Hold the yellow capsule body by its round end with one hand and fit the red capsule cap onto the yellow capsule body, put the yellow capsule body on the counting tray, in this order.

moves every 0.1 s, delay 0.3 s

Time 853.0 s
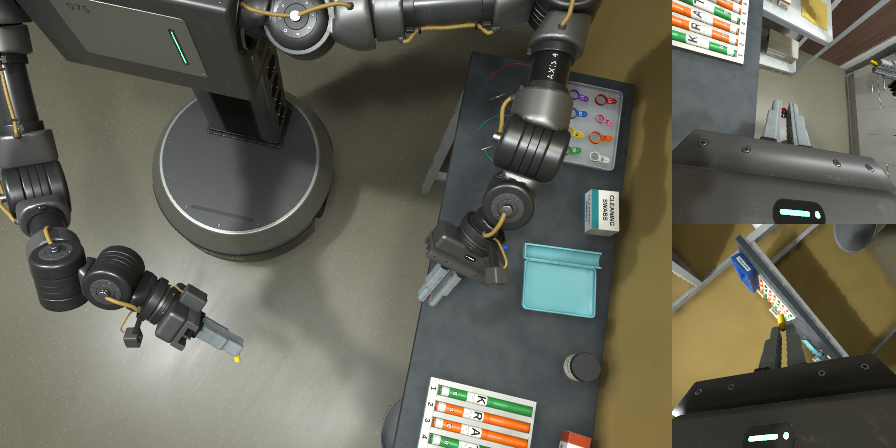C575 R463742264579542455486583554009e372749332 L535741282452568445413466535009e583685382

R500500501501500500500 L469485489508492515500
R502501503502501499500e497500500 L468490489509492515500
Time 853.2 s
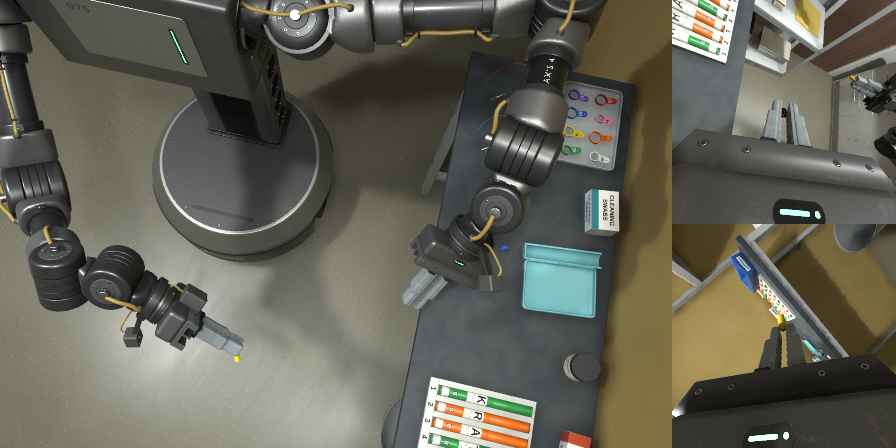C575 R463742264579542455486583554009e372749332 L527734279447566446416452524009e583688377

R504502506503503498500e497501501 L468494489509491515500
R507503509504504498500e498503502 L469499490508491515500
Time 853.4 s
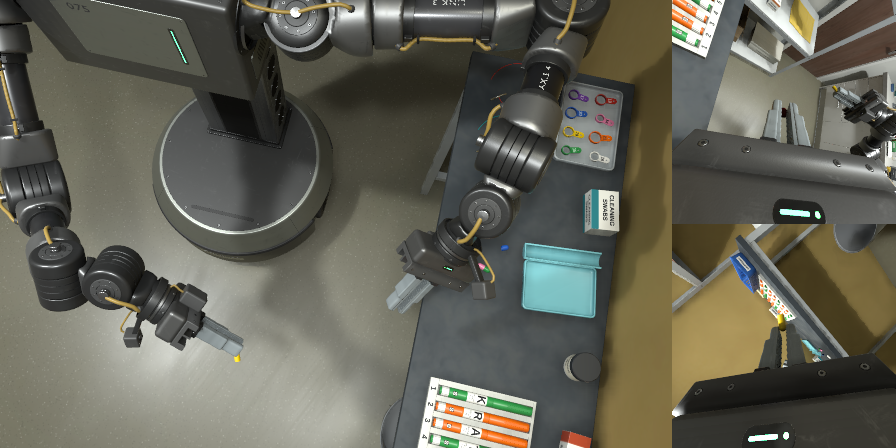C575 R463743264579542455486583554009e372748332 L520731277443563447420441515009e583690372

R508503511505505498500e502505503 L469503490508491515500
R508503512505505498500e506506504 L470508490508491515500
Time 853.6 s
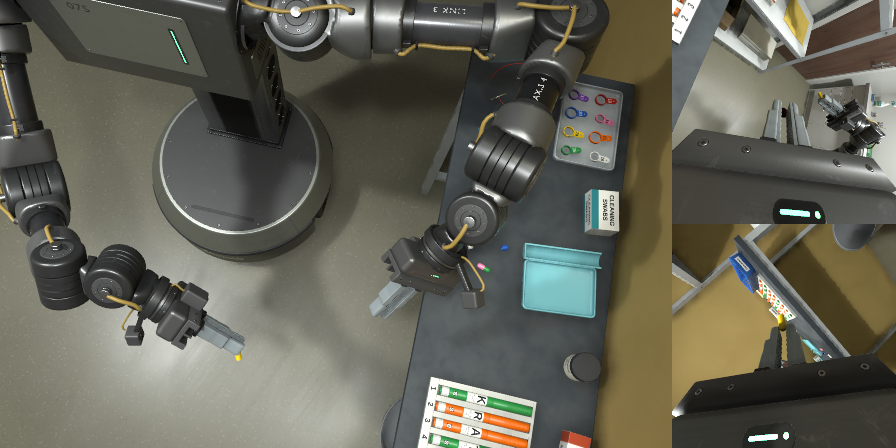C575 R464743265578542455488582556009e372749332 L513730274440560448427432506009e583692367

R509503511505505498500e504505504 L469513490508492515500
R508503510505505498500e502502502 L469517490508492515500
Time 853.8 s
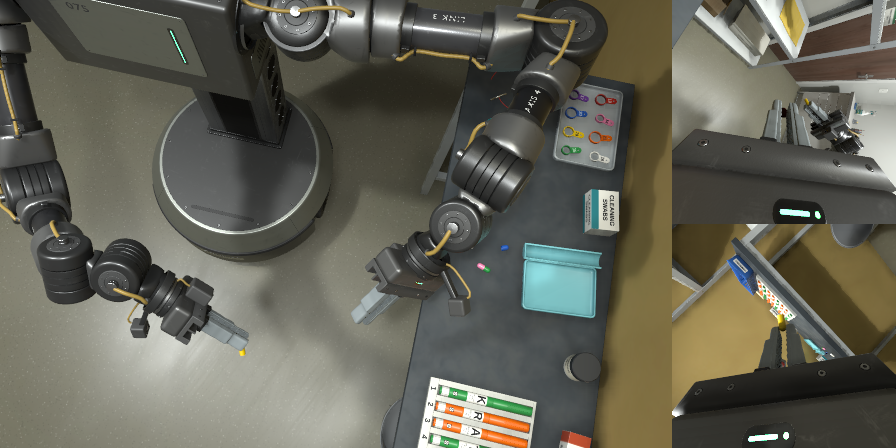C575 R466744267577543453492580560009e372750332 L507730272437557447435424497009e582694363

R507503509505504498500e501502501 L469520489508491514500
R506502508504504498500 L470524489508491514500
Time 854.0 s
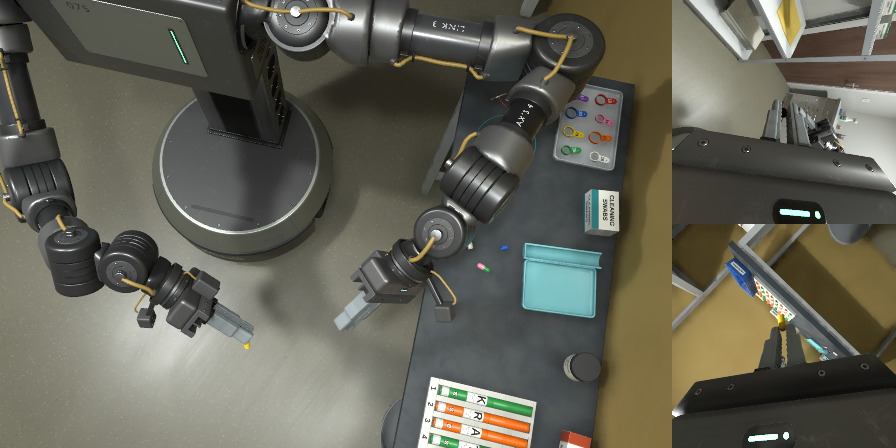C575 R467744269577543452494578562009e373750333 L502732271435554447442419490009e582695361

R505502507503503499500 L470527489508491515500
R504501506503502499500 L471528490508491515500
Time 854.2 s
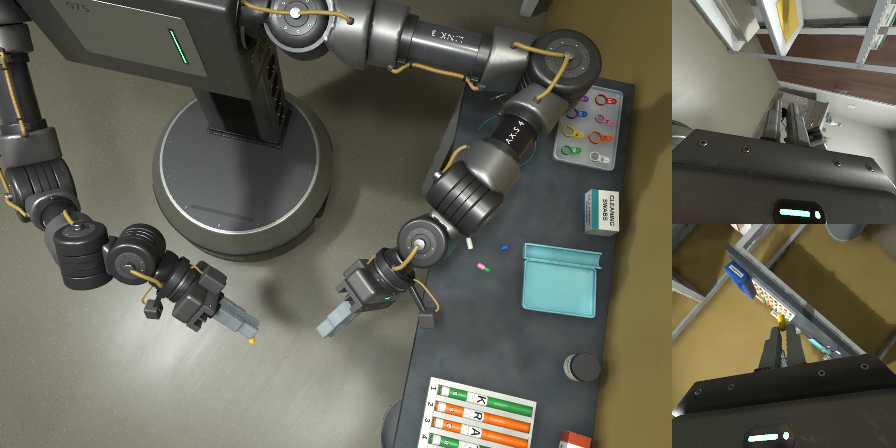C575 R469745272575544451499575566009e373751333 L493737268432549446454414479009e580698354

R503501505502502499500 L471528490508491514500
L472526491508492513500
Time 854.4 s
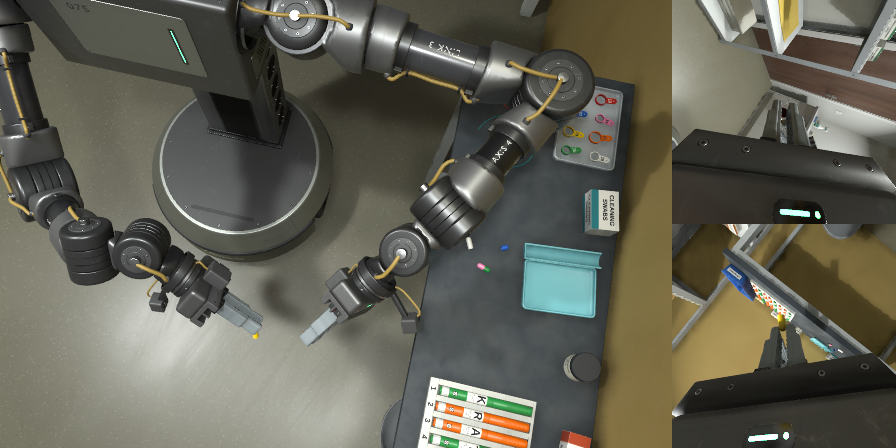C575 R471745273574544450501574568009e374752334 L486743265430545444466411471009e579702349

R500501501 L475521493507493512500
L480510501505494510500
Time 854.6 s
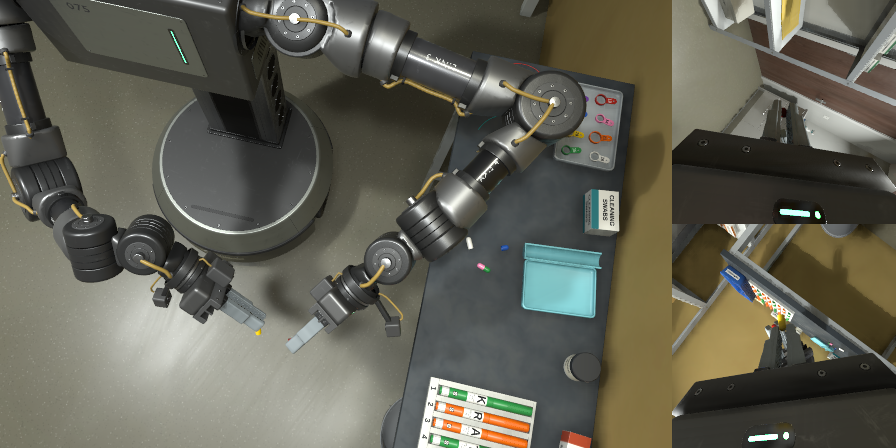C575 R471746274574545450503573569009e375753335 L480749263430541442478410463009e576707343

L486499509503496507500
L492493513502498503500
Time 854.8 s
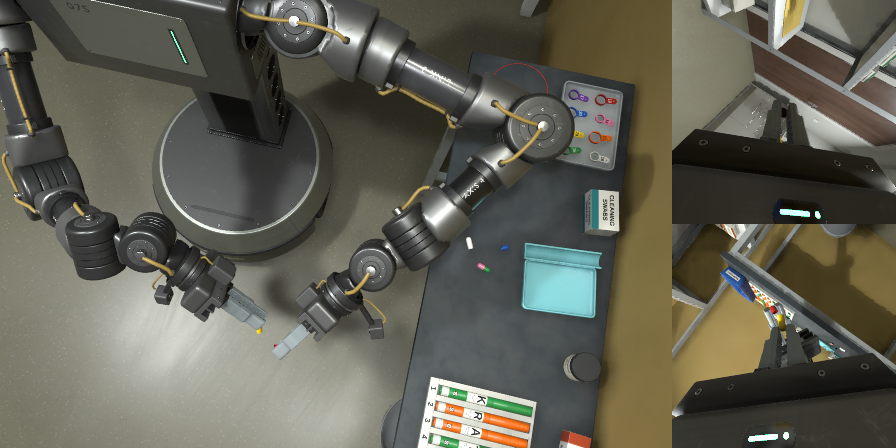C575 R472746275574545450503572569009e375753335 L475754262429538441488411457009e573712339

L497492511501499501500
L499494506
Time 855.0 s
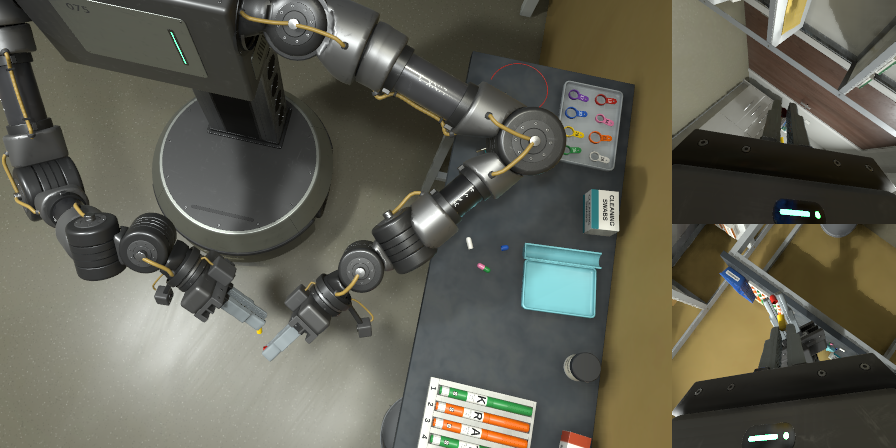C575 R472746275574545450503572569009e375753335 L471754263429536439495411454009e573713338

hold
hold
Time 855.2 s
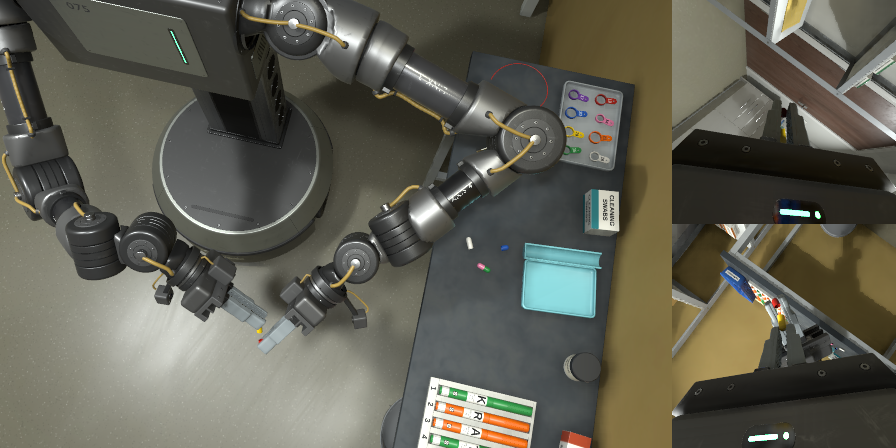C575 R472746275574545450503572569009e375753335 L471752266429536439496412453009e573713339

hold
hold
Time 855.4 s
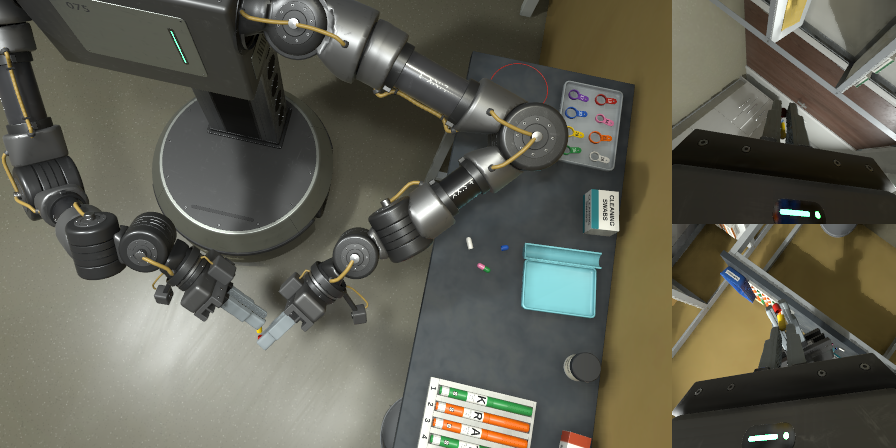C575 R472746275574545450503572569009e375753335 L471752266429535439496412453009e573712339

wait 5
L499499501
L498498502500499499500
L498498503
L499498503
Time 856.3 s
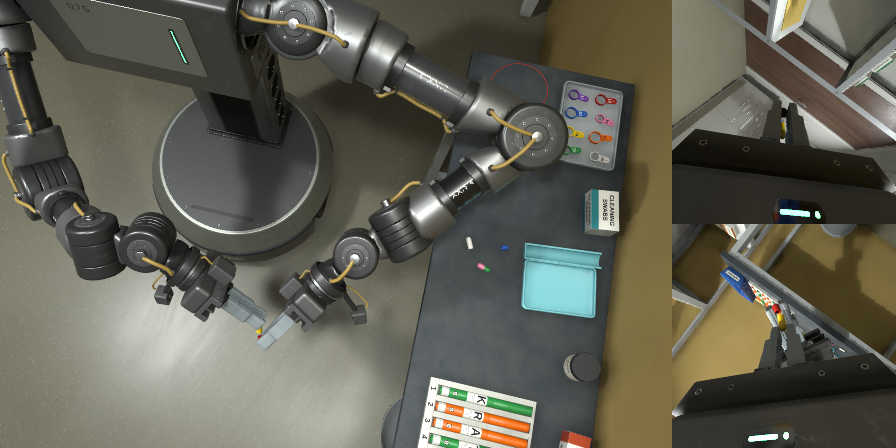C575 R472746275574545450503572569009e375753335 L471752266429535439496412453009e573712339

L500498502
L500498502
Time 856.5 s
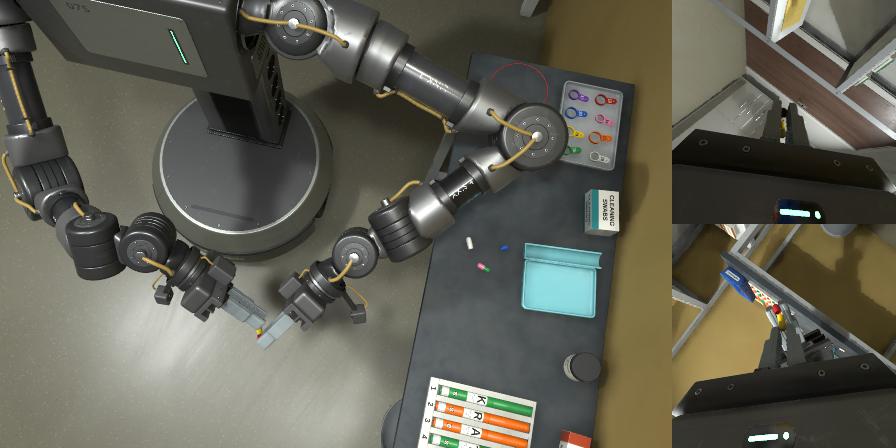C575 R472746275574545450503572569009e375753335 L470751267430536439496412453009e573712339

L500499502501500500500
L499499503
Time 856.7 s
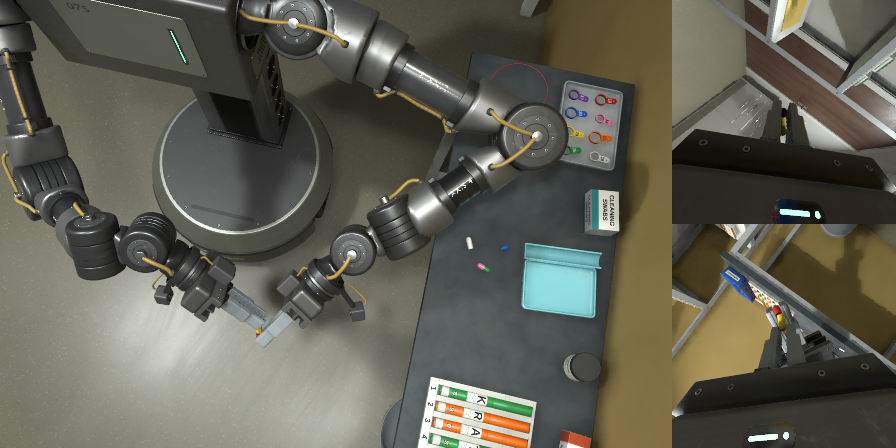C575 R472746275574545450503572569009e375753335 L470751267430536438496412453009e574712339

L499500502503500500500
L500501502506500500500
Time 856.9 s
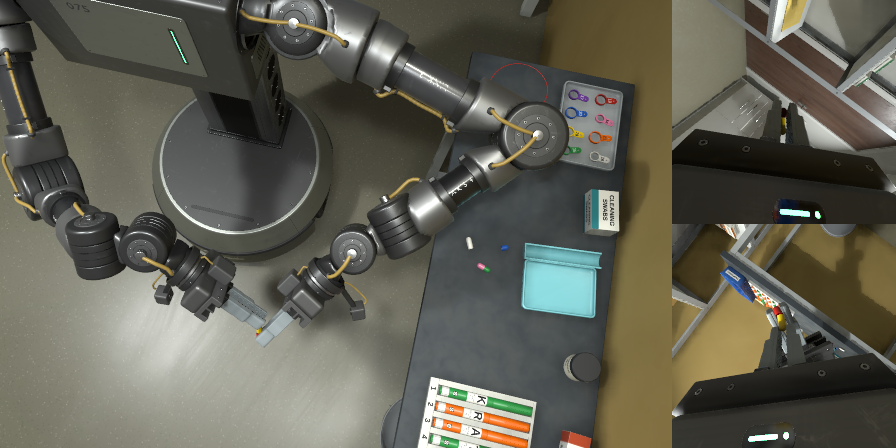C575 R472746275574545450503573569009e375753335 L470751268430536438496412453009e574712339

L500501502510500500500
L500501502512500500500
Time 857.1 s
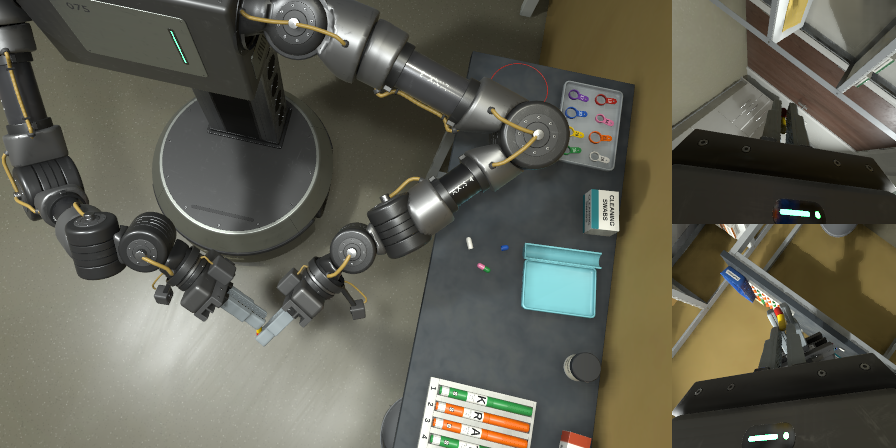C575 R471746275574545450503573569009e375753335 L470751268430537439496412452009e574711339

L500501502513499500500
L500500502512499500505
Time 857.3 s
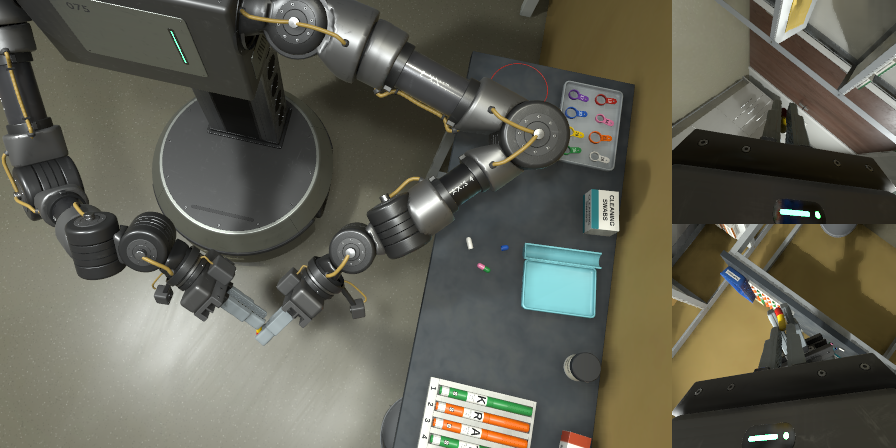C575 R472746275574545450503573569009e375753335 L470751268430540441496415447009e573711339

L500500502509500500500
L499499502505500500500
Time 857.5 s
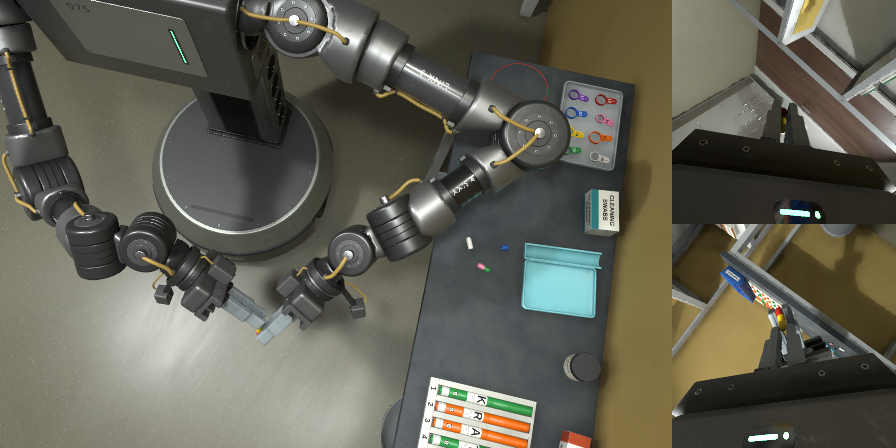C575 R472746275574545450503573569009e375753335 L470751268430546445496421439009e573710337

R500500499 L499498502502500500500
hold
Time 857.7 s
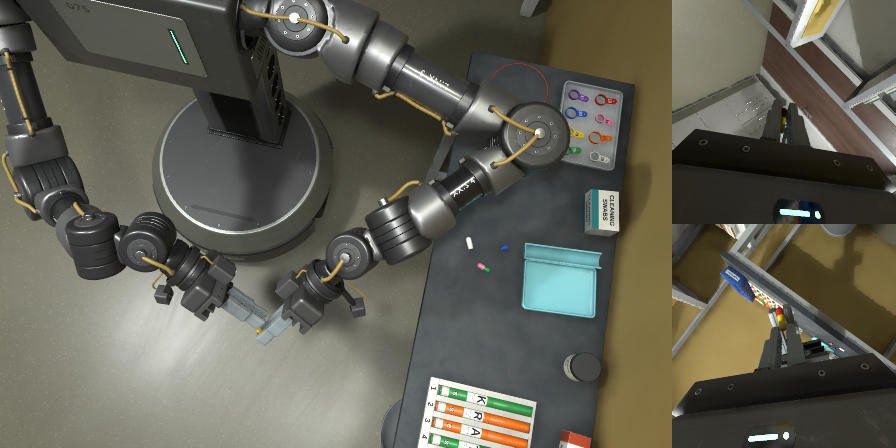C575 R472746275574545450503573569009e375753335 L470752269431551448496426433009e572709336

L499498502
L499498502
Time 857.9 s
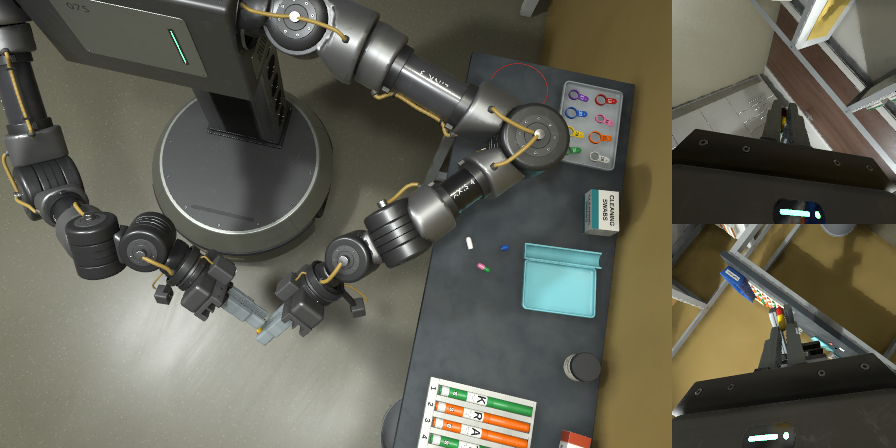C575 R472746275574545450503572569009e375753335 L470752269431552449497428430009e572709335

hold
hold
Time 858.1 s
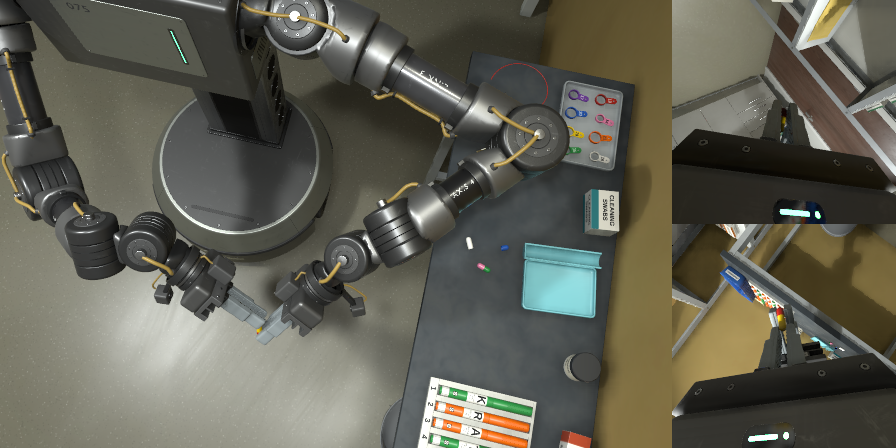C575 R472746275574545450503572569009e375753335 L470751269431553450496428430009e572709335

L499500500
L500502498500501501500
L500503497
L500504496499500500500
L500502496496500500500
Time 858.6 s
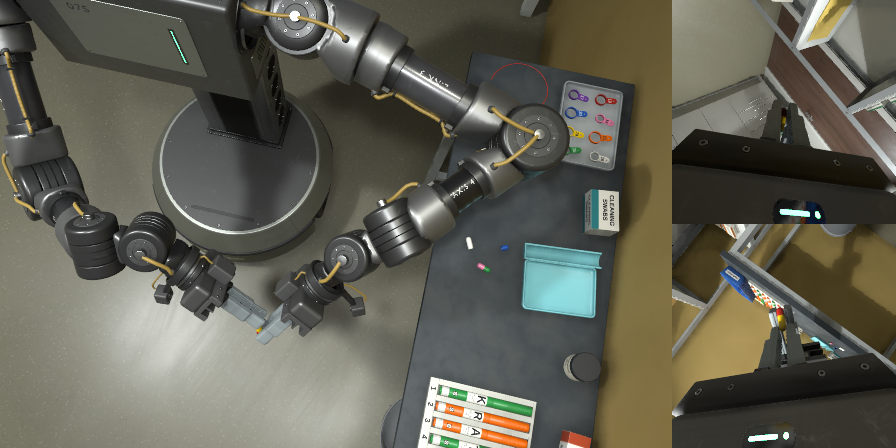C575 R471746275574545450503572569009e375753335 L470752269431552450496428430009e572709335

L500501496492500499500
L501501497489499499500
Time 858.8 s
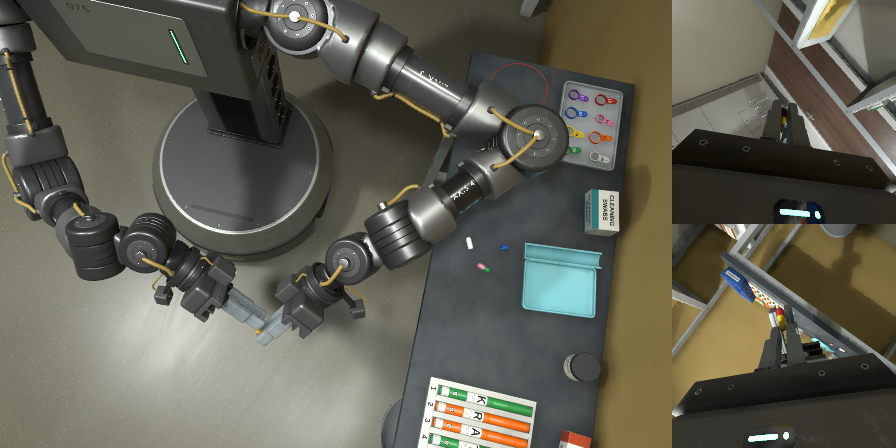C575 R471746274574545450503572569009e375753335 L470752268430552451496428430009e572710335

L500499498488500500500
L500499498488500500500
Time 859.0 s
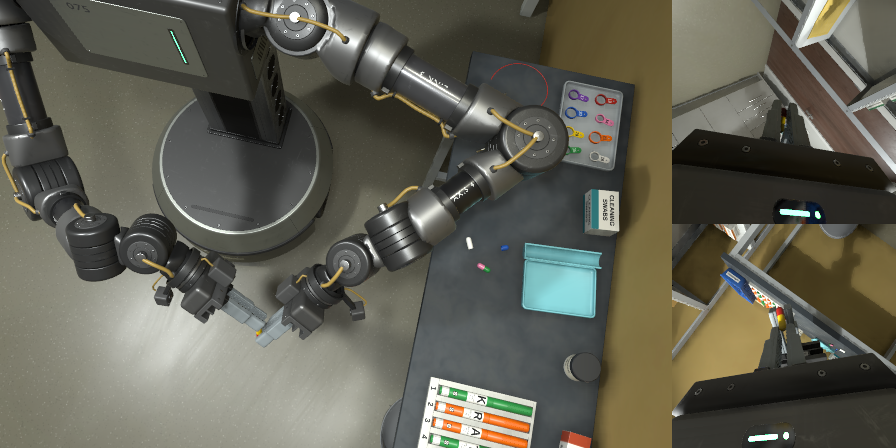C575 R472746274574545450503572569009e375753335 L470752267430550449496426433009e572710336

L500499498490500500500
L500499499492500501500
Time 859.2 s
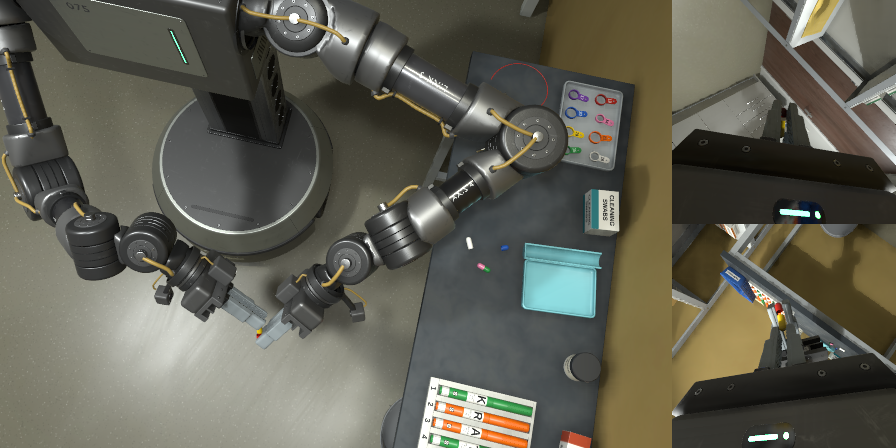C575 R472746275574545450503572569009e375753335 L470753267431546445496421439009e573711337

L500499499494500501500
L500499499496500500500
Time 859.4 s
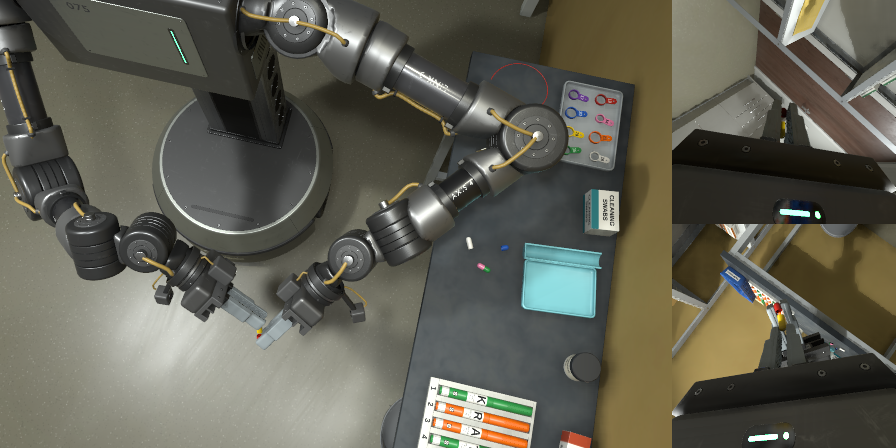C575 R472746275574545450503572569009e375753335 L470752266430541441496416446009e573712338

hold
hold
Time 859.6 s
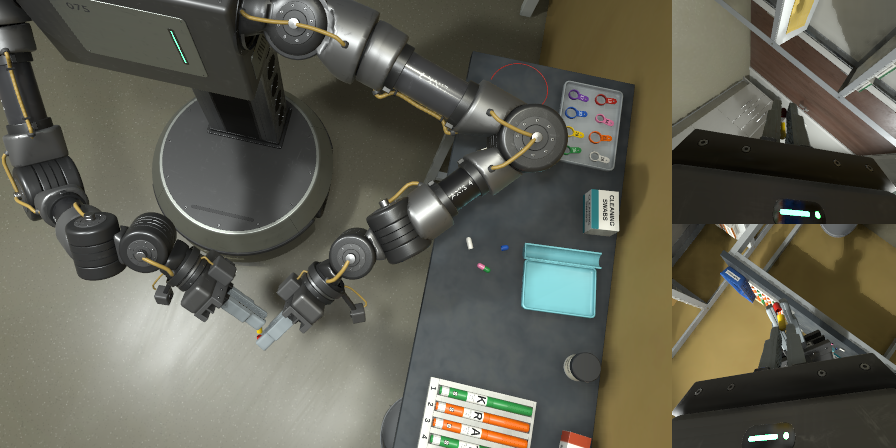C575 R472746275574545450503572569009e375753335 L470752266430537439496413451009e573713339

hold
hold
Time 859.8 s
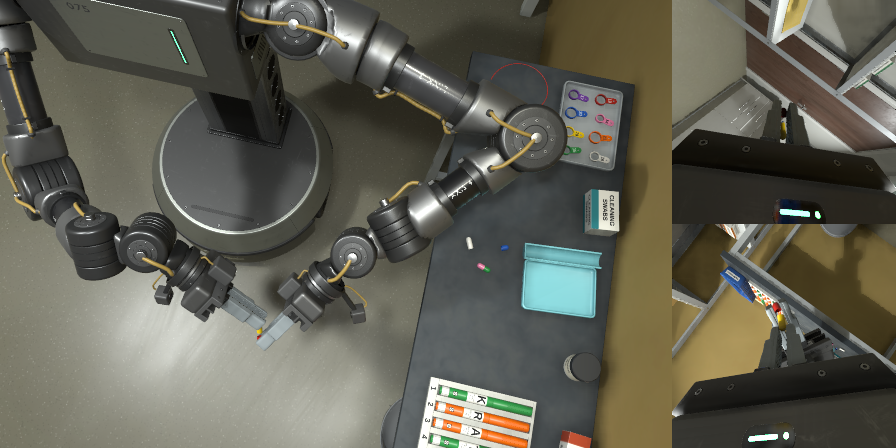C575 R472746275574545450503572569009e375753335 L470752266430536438496412453009e573713339

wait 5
L499499502
L499498503501500500500
L500497503
L500497502
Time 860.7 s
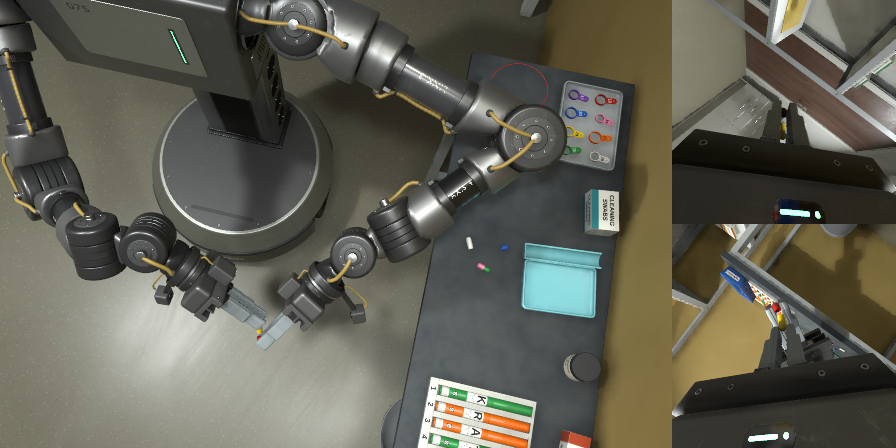C575 R472746275574545450503572569009e375753335 L470752266430536438496412453009e573713339

L500498502
L500498502
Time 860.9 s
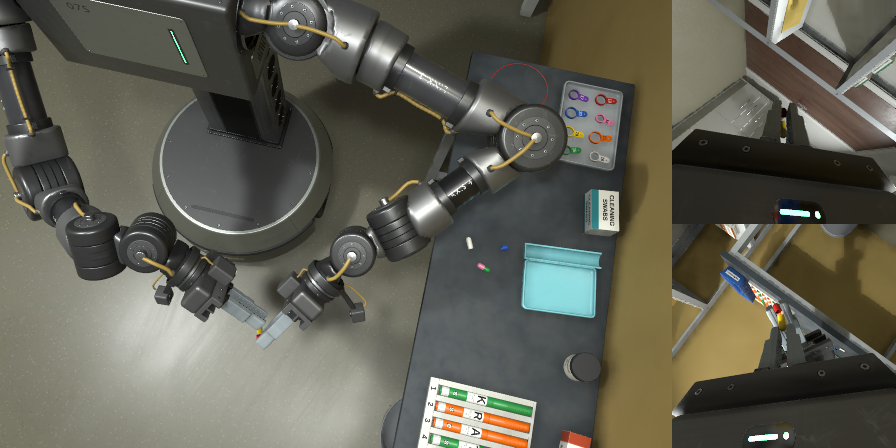C575 R472746275574545450503572569009e375753335 L470752267430536438496412452009e573712339

L500499503
L499499503501500500500
